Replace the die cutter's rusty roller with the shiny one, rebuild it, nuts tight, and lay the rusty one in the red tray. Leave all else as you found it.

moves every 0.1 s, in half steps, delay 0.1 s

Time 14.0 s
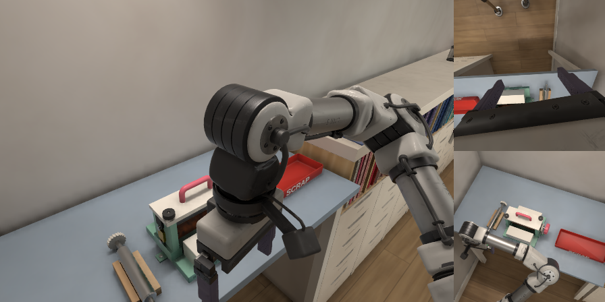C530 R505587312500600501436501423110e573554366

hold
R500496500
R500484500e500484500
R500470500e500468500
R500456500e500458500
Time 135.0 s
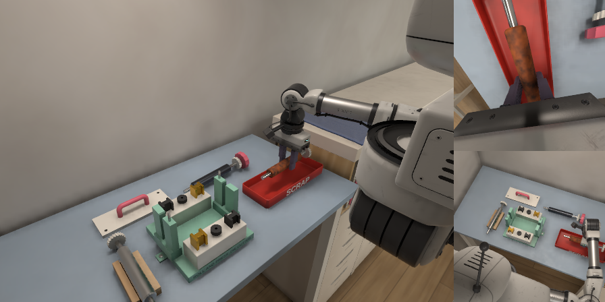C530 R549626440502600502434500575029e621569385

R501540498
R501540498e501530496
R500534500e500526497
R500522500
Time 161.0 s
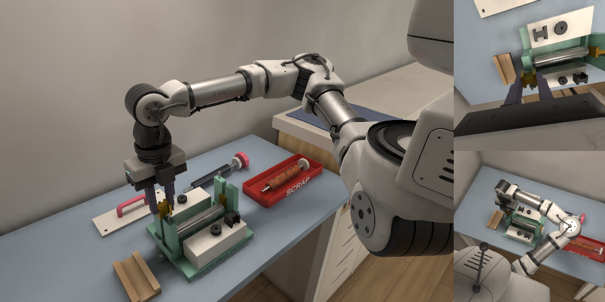C530 R465604367500600500576500564028e546544407

R500550500e499530507
R503556500e498534506
R503556500
R501548498
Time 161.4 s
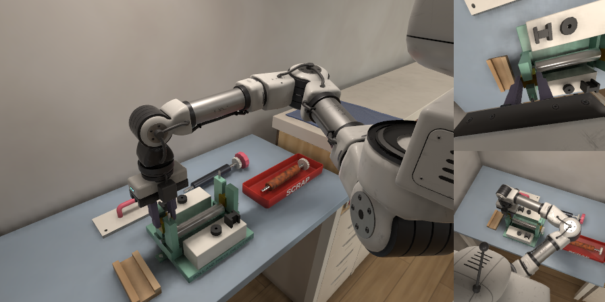C530 R465615367500600500577500564028e545550408

R501532498
R501516498
R501506498
hold
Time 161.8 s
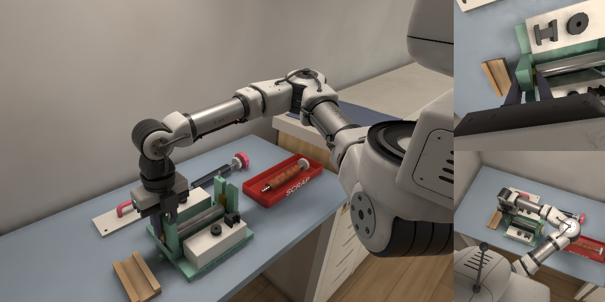C530 R465621367500600500577500564028e545553409

hold
R501506498500498500514
hold
hold
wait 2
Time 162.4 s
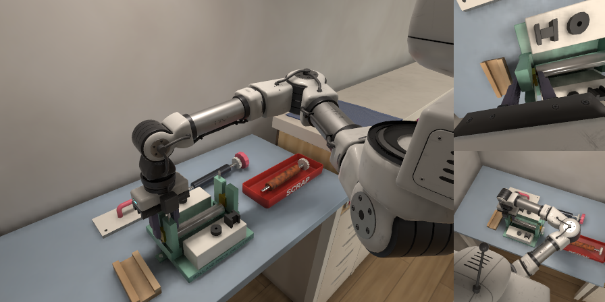C530 R465621367500600500576500565042e545553409

hold
hold
hold
R500476500
R499450502
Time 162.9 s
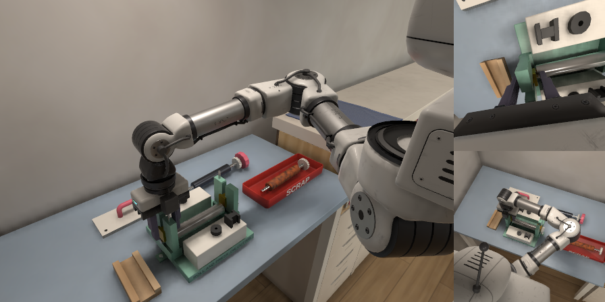C530 R465621367500600500576500565042e545554409

R499424504500502500500
R504412508500506500512
R510416523500514500500
R517434542501524498500
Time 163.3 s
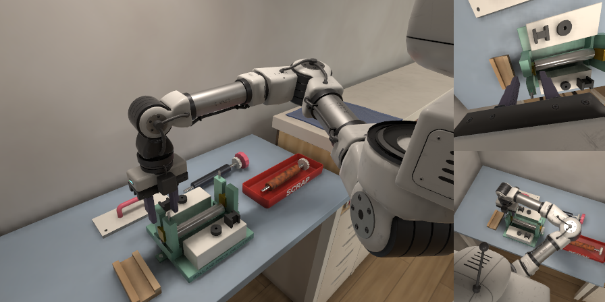C530 R465607368500600500577500564042e546546408

R526464567501536498500
R533494586501548498500e560496502
R539516601501556498500e564508503
R541528605503560497500e558510501
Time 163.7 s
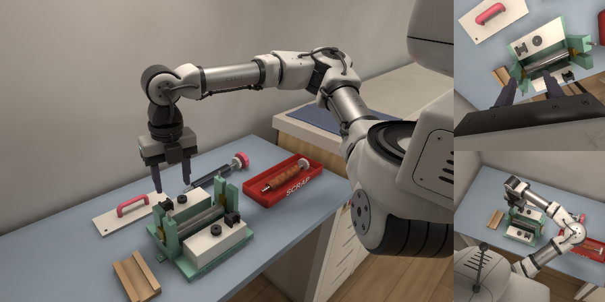C530 R471598381501600501591499542054e557541407

R543532606504560498500
R542532604504560498500
R542530604503560500500
R543530606504560498500
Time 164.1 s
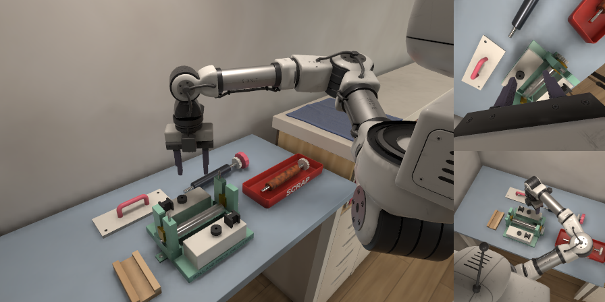C530 R480604403503600502600497499054e568543407

R543532606506560499500
R541532605506558499500
R541530605506558499500
R539528601506556499500
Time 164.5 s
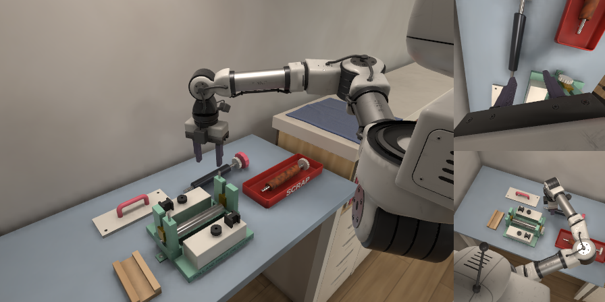C530 R489611426504600503590498456054e575545406

R535532585504548501500
R527536565504538501500
R517542539503522500500
R508544519503510500500
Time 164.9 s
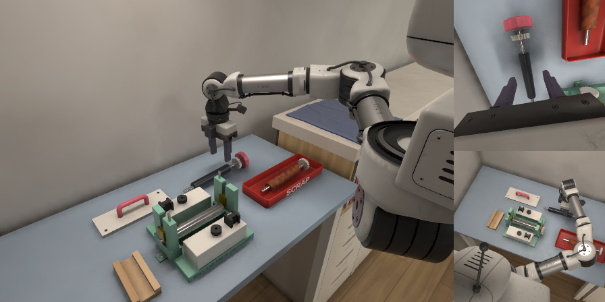C530 R496618444505600504568499427054e576549407

R501530506
R500512500
hold
R500500500
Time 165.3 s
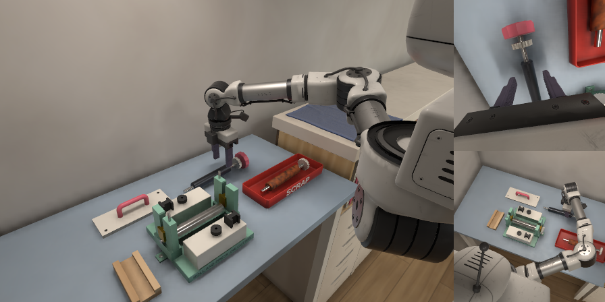C530 R497624446506600505565500424054e576552408

hold
hold
R498516499
R497532500
R497544500e496530505
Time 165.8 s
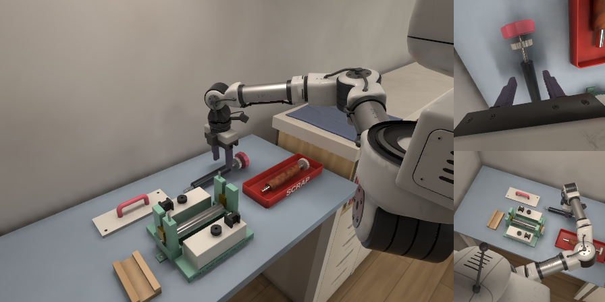C530 R497626446506600505565500424054e576552408

R500548500
R500542500
R500528500
R500514500
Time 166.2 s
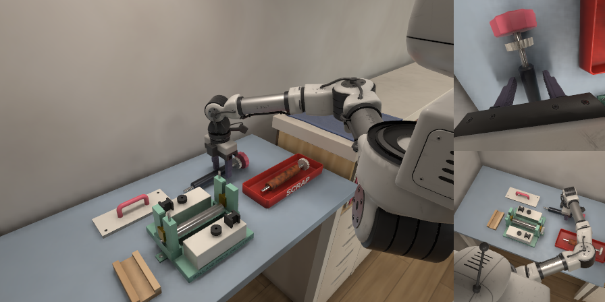C530 R497635447506600505565500424054e575558408

hold
hold
R500500500500502500460
R500500500500502500460
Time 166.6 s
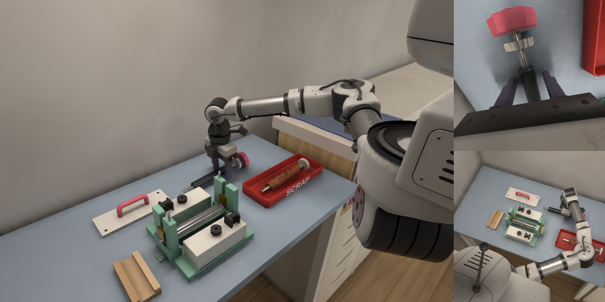C530 R497636447506600505565500424054e575559409

R500500500500500500460
hold
R500500500500500500460
R500500500500500500464
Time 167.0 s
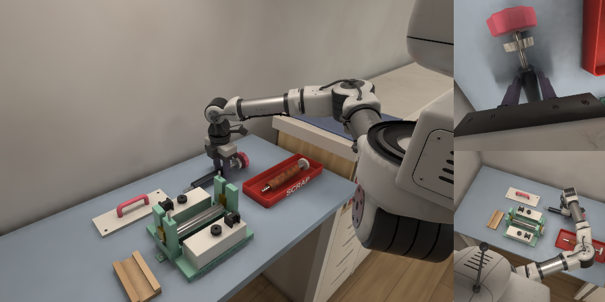C530 R497636447506600505565500424030e575559409

hold
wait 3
R500476500
R498452499
R498420496
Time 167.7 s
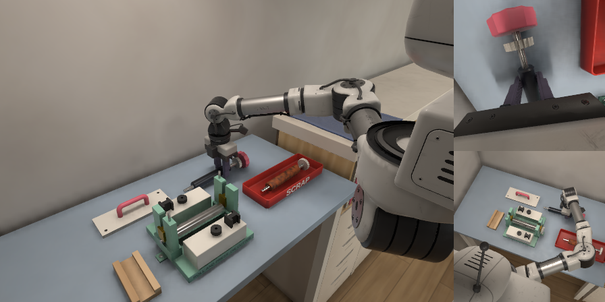C530 R497634447506600505565500424030e575559409

R499398486
R498396468499500502500
R494406447
R492422424499500502500
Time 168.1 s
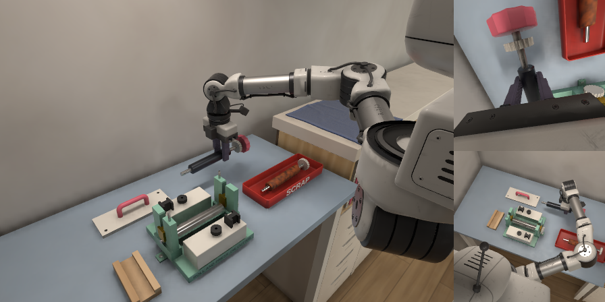C530 R496615442505600504564500424030e577549407

R489436406497500503500
R490446394
R490452392496500502500
R490456392496500502500e510478490
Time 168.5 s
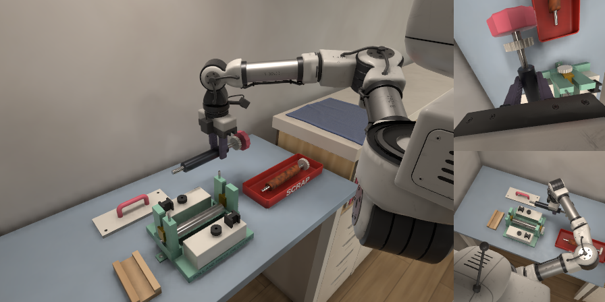C530 R494603422504600504564500424030e581540404

R490458392496500505500e506482492
R490464394e501478493
R491478400497498503500e494480495
R493508420496498502500e487494500
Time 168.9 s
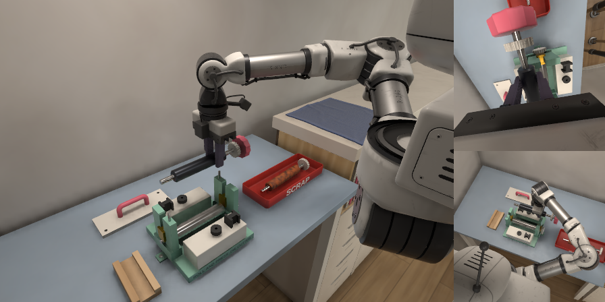C530 R492596399501600502564501423030e582535402

R494536444
R497550469
R499546486
R501526496
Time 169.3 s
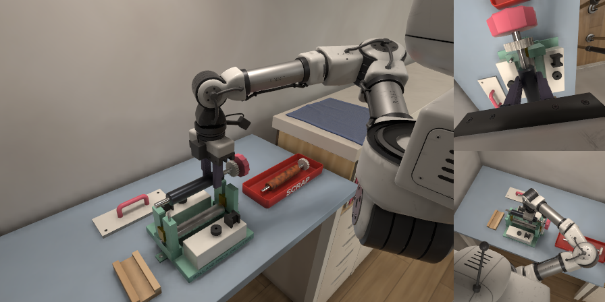C530 R491605389501600500565500424030e580536402

R500508497
hold
hold
hold
R500504500
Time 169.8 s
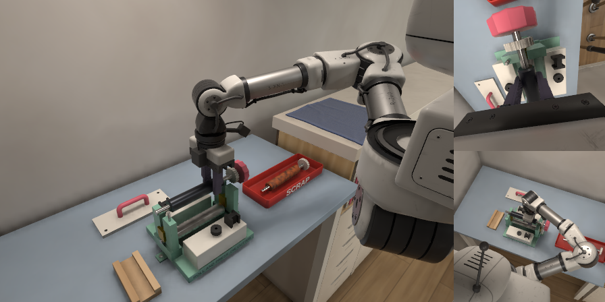C530 R491608389501600500565500424030e579538403

R501514498
R500522497
R498526499
R500534500
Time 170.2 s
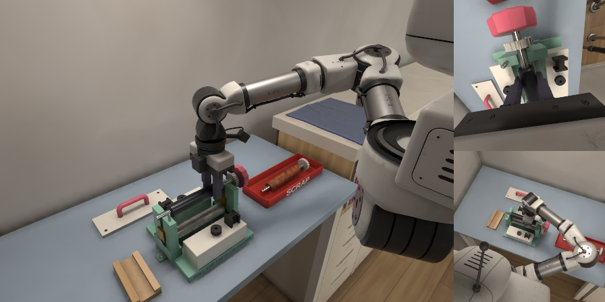C530 R491612389501600500565500424030e579539404

R503538500
R501528498
R501512498
R500504500500500500500
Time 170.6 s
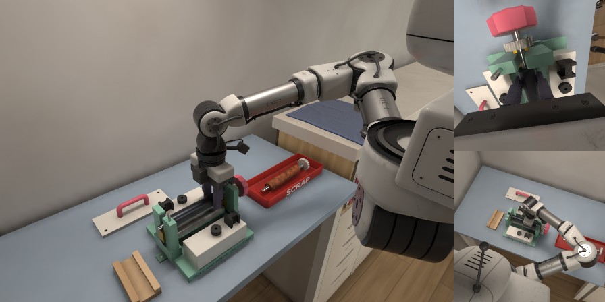C530 R491619389500600500565500424030e578543405

hold
hold
R501508498500500500518
hold
hold
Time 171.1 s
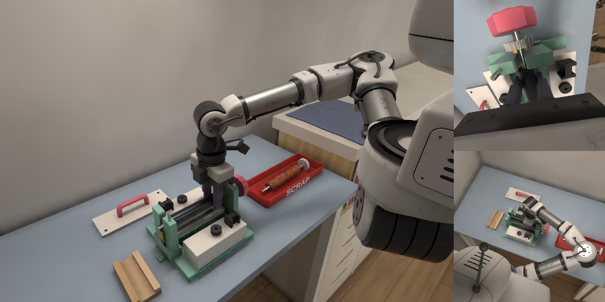C530 R491619389500600501565501424030e578543405

hold
R500502500
hold
hold
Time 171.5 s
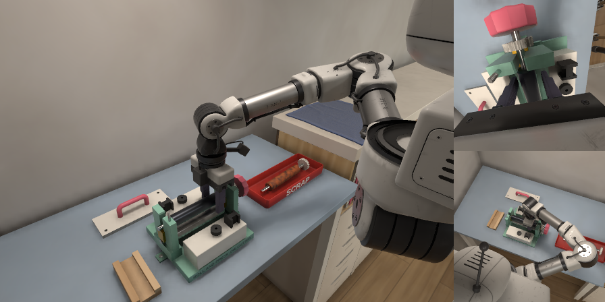C530 R491621389500600501565500424048e578543405

hold
R500474500500498500500
R501448498500494500495
R507432495500480500500e516478490
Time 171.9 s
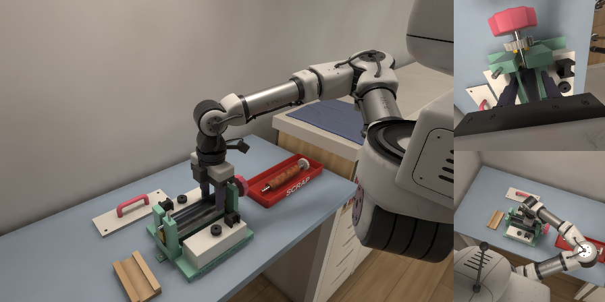C530 R491617389500600500566500425048e578542405

R512430489500460500500e519484489
R518450481500434500500e521498494
R524474476500412500500e523514498
R528490471500398500500e523528500
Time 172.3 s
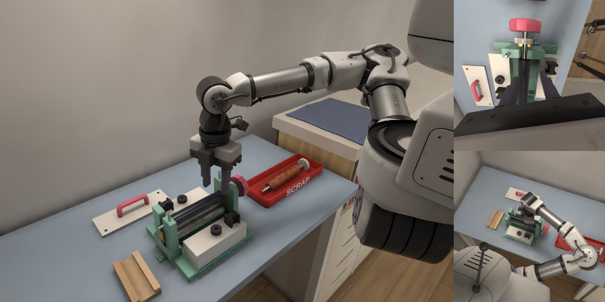C530 R494605385500600500588500453043e582539403

R528498469500394500500e522534502
R528500469500394500500
R527502470500398500500
R522514476500416500500
